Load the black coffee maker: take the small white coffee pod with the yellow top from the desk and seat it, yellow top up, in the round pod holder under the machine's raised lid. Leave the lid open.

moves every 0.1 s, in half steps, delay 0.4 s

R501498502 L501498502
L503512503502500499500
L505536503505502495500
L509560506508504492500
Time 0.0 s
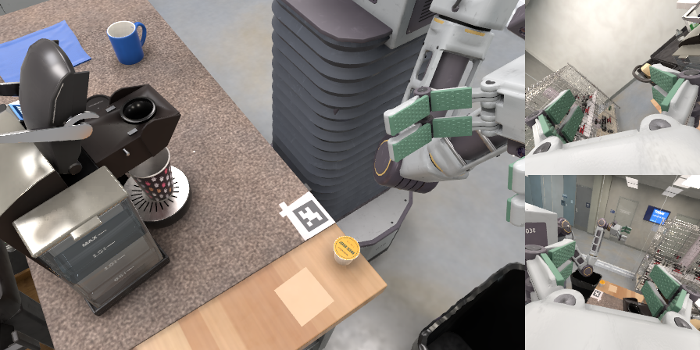C555 R451556423571507430429502429112e449628517 L536566293414508450458543580112e568653359

L512576509511506490495
L513586513513506487500
L514592518516506483493
L515596524519508480500
L516596529519510480497
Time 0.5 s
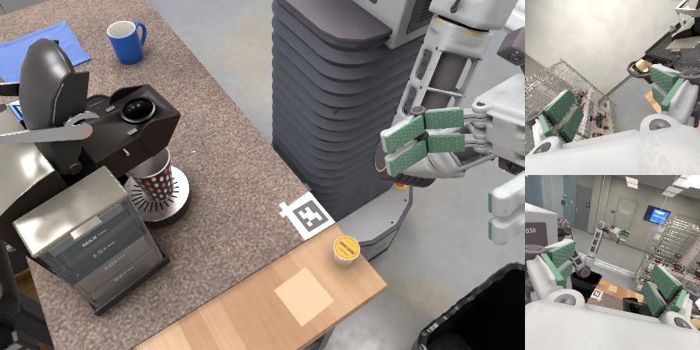C555 R451556423571507430429502429112e449628517 L537577294413514452461541583112e570656363

L515592530521510480500
L514592534522510479500
L516592537522510477500
L517590539522510479495
L516588543522508479500
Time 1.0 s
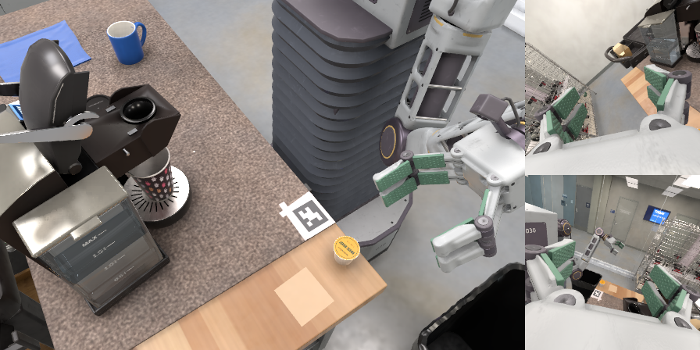C555 R451556424571507430429502429112e449628517 L541603300414535463474532591101e576663378

L514590545522508479500
L513588546519510480500
L511588548519508482496
L509584547516508483500
L506578543514506485500e534496554
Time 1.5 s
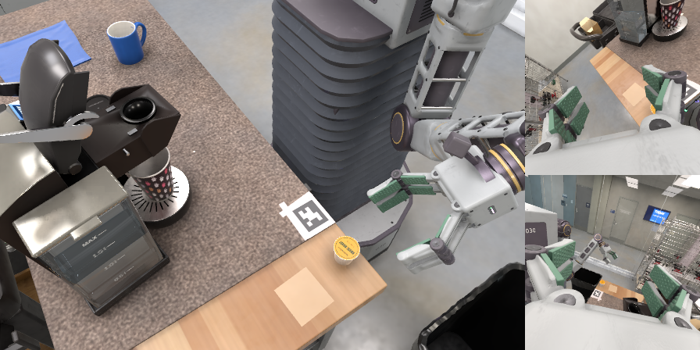C555 R451556423571507430429502429112e449628517 L544629311421557479486516598096e585667392

L503572538511504488500e558492549
L498564533508504494500e575488545
L496554524e574486534
L490540514e561486521
L490524508500500500500e541490508
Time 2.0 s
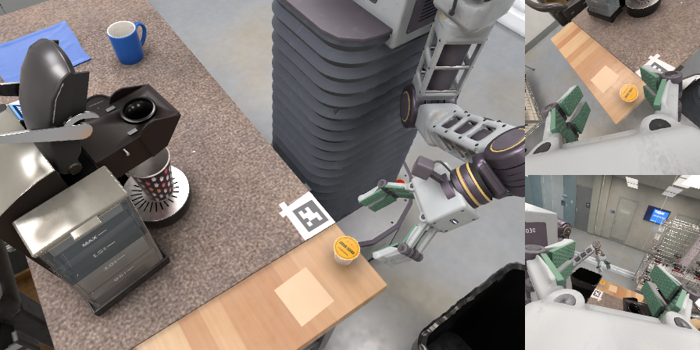C555 R450556424571507430429502429112e449628517 L546655324430571495495502600092e597666411

L495510503e518494500
hold
hold
hold
hold
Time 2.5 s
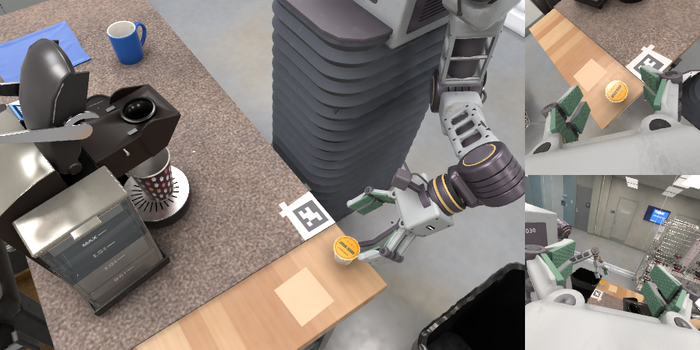C555 R451556424571507430429502429112e449628517 L544665328431573497496500600092e611663417

L502496500
L504494501
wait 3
L489516502500500500482
L477534501
L475538502
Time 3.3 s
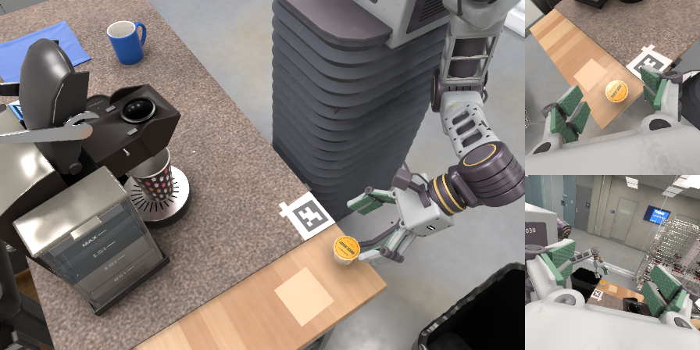C555 R450556424571507430429502429112e449628517 L544664328431572497496500600092e611663417

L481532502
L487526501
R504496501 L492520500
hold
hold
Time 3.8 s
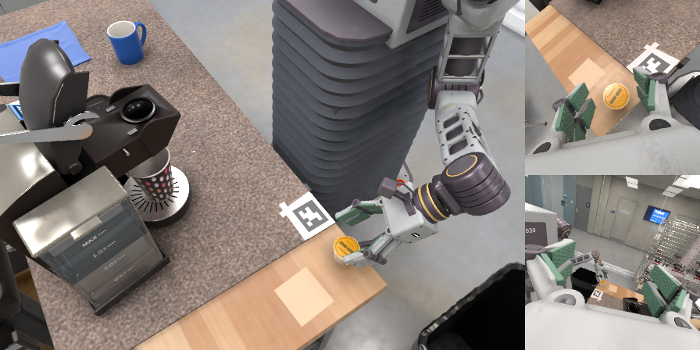C555 R450556424571507430429502429112e449628517 L539671328431573497496500600074e610663419

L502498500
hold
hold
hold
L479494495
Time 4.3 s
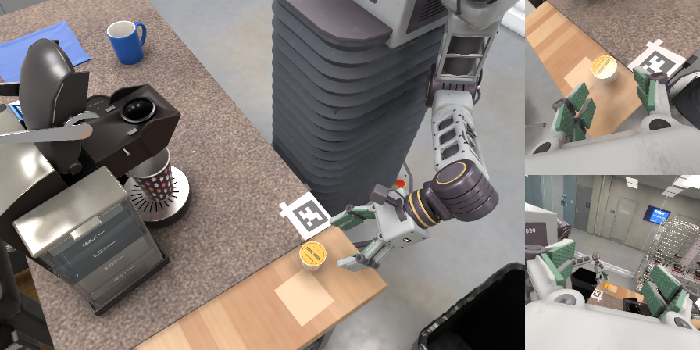C555 R451556423571507430429502429112e449628517 L538675328431572497496500600074e609663420

L453490489
L439490487
L437492489
L444496495
L455500497
L465502500
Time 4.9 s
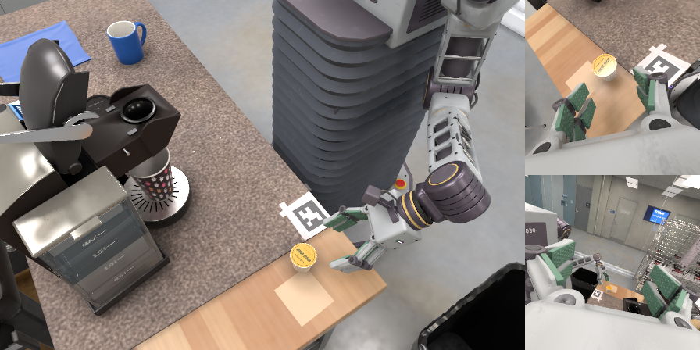C555 R451556424571507430429502429112e449628517 L533675326431572497496500600074e606664417

L475502500
hold
L498498501
hold
L502498500
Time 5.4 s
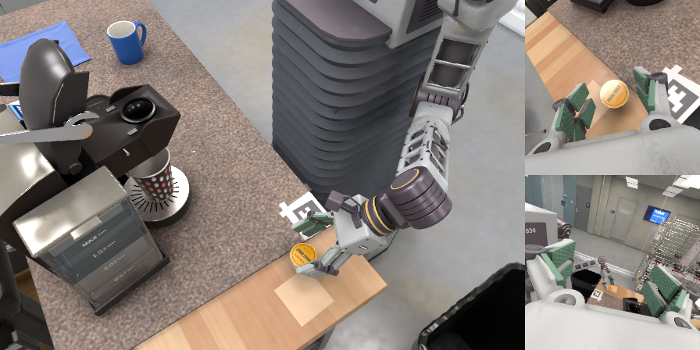C555 R451556424571507430429502429112e449628517 L518675324431573497496500600074e599666411

hold
hold
L502496500500502500460
L502496500500502500460
L502498500500500500460
L502498500500500500460
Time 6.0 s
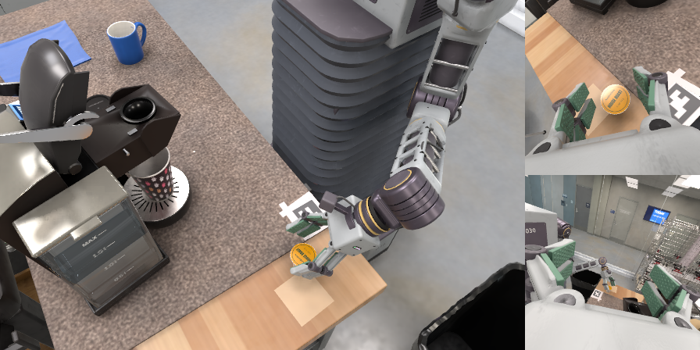C555 R451556424571507430429502429112e449628517 L516675324431573497496500600074e598666411

L501498502500500500490
L502500500500500500490
L500490500500500500490
L500472502
L495450505
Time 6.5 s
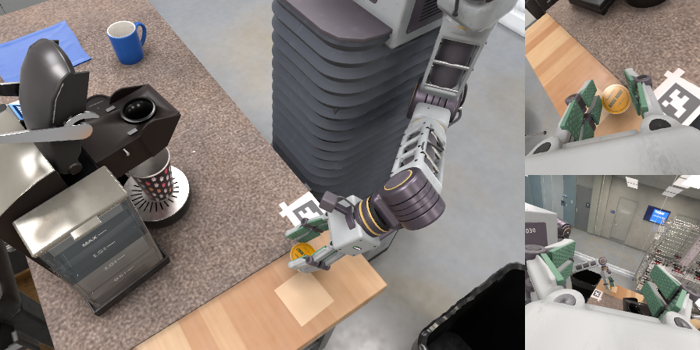C555 R451556424571507430429502429112e449628517 L517675324431573498497500600049e598666411

L492436508
L483424512500504500500e481504460
L475416519502506500500e473504450
L467410525502508500500
L460410529500508502500
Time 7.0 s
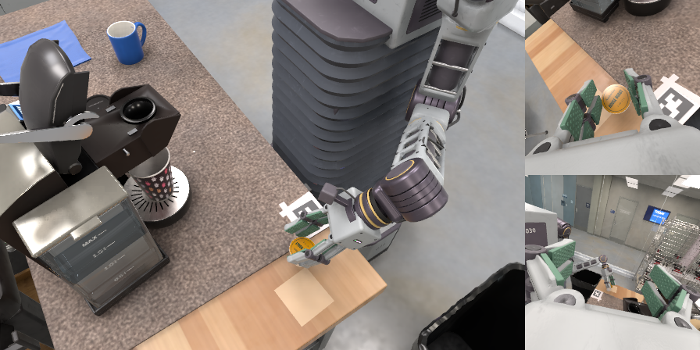C555 R451556423571507430429502429112e449628517 L516668325431573497497500600049e597666409

L455412532500510502500
L452416536500510500500
L447418539502510500500
L445420540502510500500
L444424542500512500500e434480449
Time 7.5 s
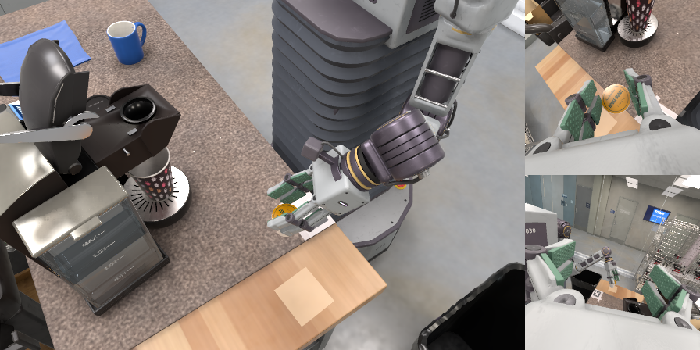C555 R451556423571507430429502429112e449628517 L507645331431573501502500600049e588667397

L444428546500512502500e453476439
L441430547501510502500e461472431
L439432549501510502500e459466432
L436438550501510502500e452464445
L436442550501508502500e445462462
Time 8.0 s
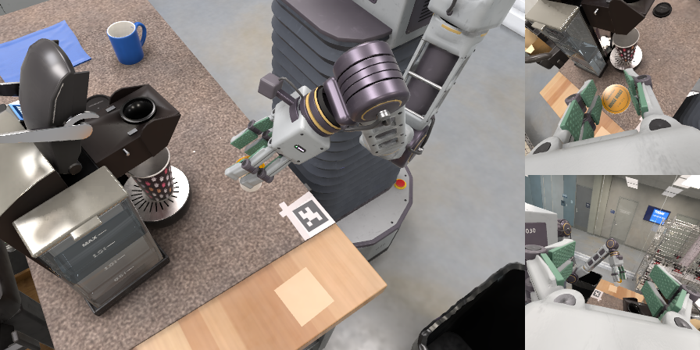C555 R450556424571507430429502429112e449628517 L489622343433573509513500599049e569662379

L441448549501508502500e444464478
L446456544501506502500e447468489
L456466539501504502500
L466472531
L478482521
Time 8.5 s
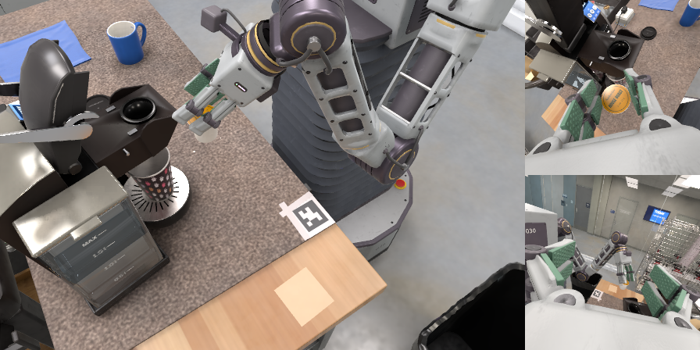C555 R450556423571507430429502429112e449628517 L473607355433573514520500598049e558654367

L491492510500500502500
hold
hold
hold
hold
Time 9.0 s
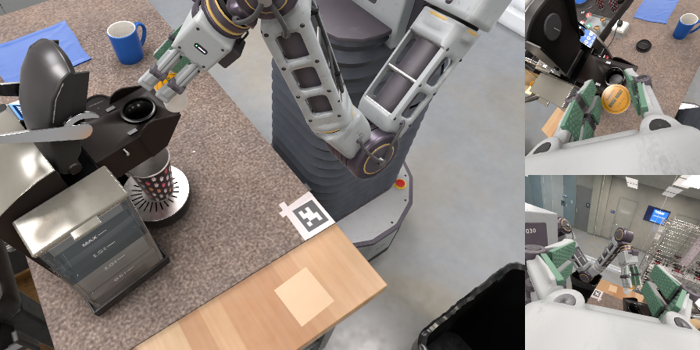C555 R450556424571507430429502429112e449628517 L463601363433573516523500597049e547647366

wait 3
L483496504
L461498509
L449500514
L447504516
L449510514
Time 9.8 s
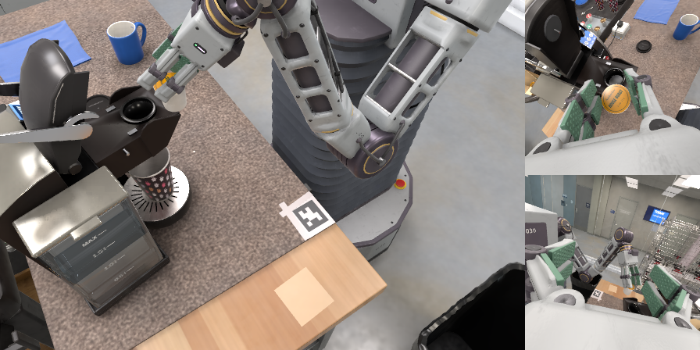C555 R450556424571507430429502429112e449628517 L463601363433573516523500597049e547647366

L458520510
L473528508
L489534503
L500534502
L502530500e523516499
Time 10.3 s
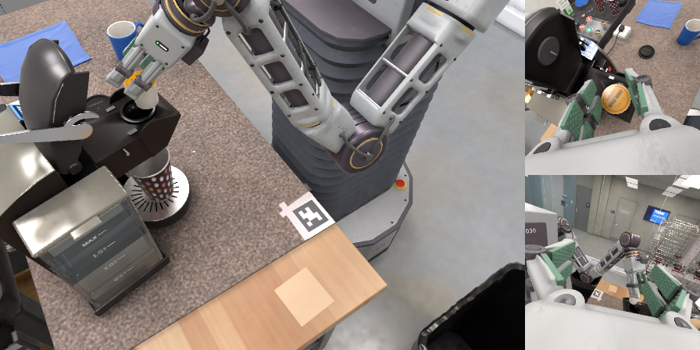C555 R450556424571507430429502429112e449628517 L449602366433573516523500597049e541644367

L504524499
L504520499
L502514499
L502508499
L502504499
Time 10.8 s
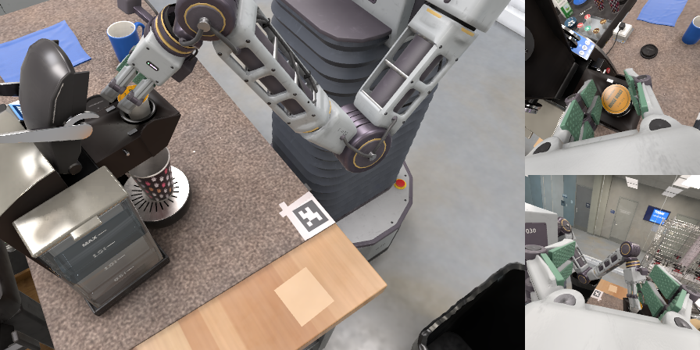C555 R450556424571507430429502429112e449628517 L445612368433573516523500597049e545648370

hold
hold
hold
L504496501500498500515
L504496501500498500511
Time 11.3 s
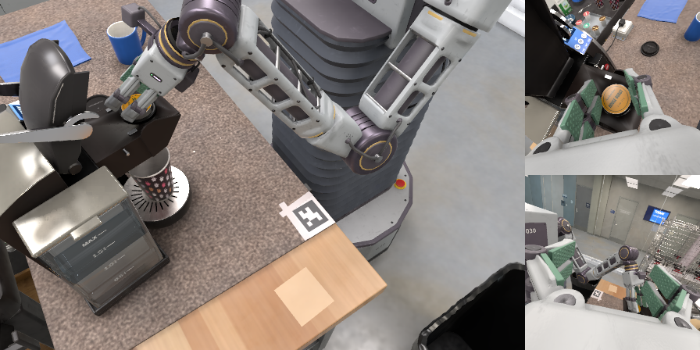C555 R450556424571507430429502429112e449628517 L445616367433573516523500597049e548650370

hold
hold
L504490499
L511474497500500502500
L524458495501500504500
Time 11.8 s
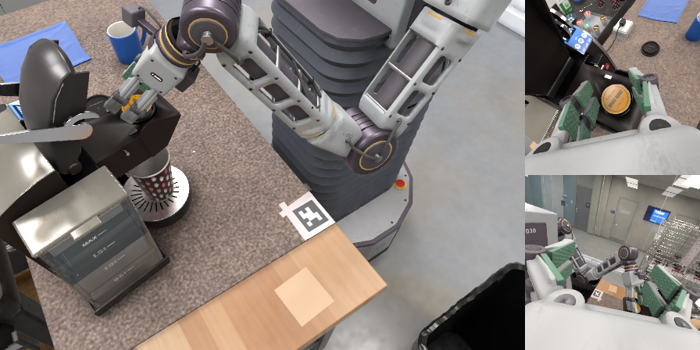C555 R450556424571507430429502429112e449628517 L445616368433573515522500598060e548650370

L537448492501500506500
L548446489502502509526
L563448485502502509500
L572456483502500509540
L572464483502500507537e519506490
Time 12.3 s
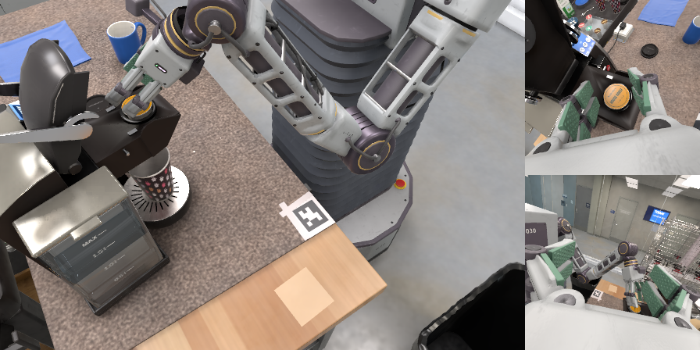C555 R450556424571507430429502429112e449628517 L448610367431571515522500598060e547649370

L565472485502500507500e519506490
L555480487
L537488491501500502500
L517494496
hold
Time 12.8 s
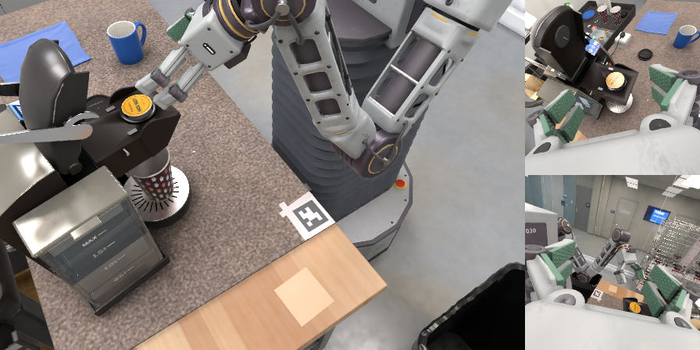C555 R450556424571507430429502429112e449628517 L466598363426565517522500598112e549650368

hold
hold
hold
hold
hold
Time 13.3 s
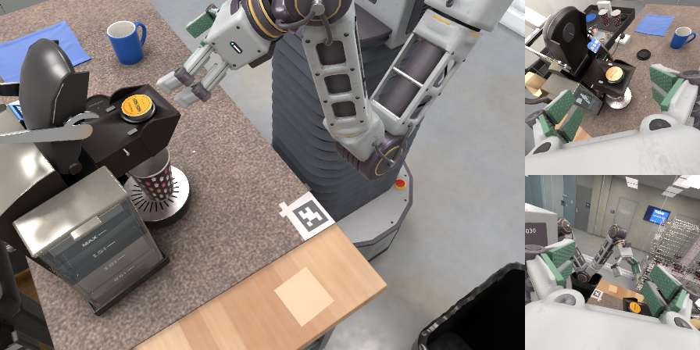C555 R450556424571507430429502429112e449628517 L472596361425563517522500598112e552651368

hold
hold
hold
hold
hold
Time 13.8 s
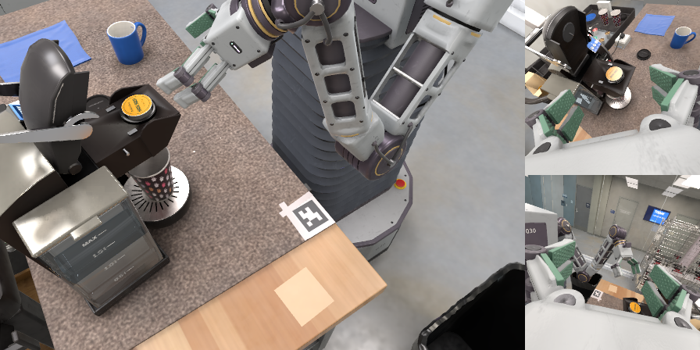C555 R450556424571507430429502429112e449628517 L472596361425564517522500598112e552651367

hold
hold
hold
hold
hold
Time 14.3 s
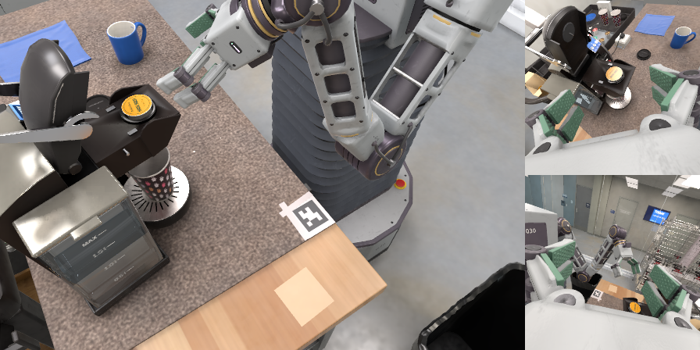C555 R450556424571507430429502429112e449628517 L472596361425564517522500598112e552651367

done
